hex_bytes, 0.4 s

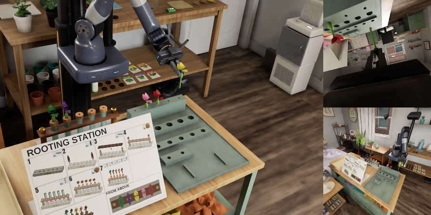R 152 826 1438, 50 37 -78, 84 0 54, 11. Base. Camera 1019, 5 58 82, 100 -8 0

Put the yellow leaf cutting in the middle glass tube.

69B70C5CA800800800FFE800800800
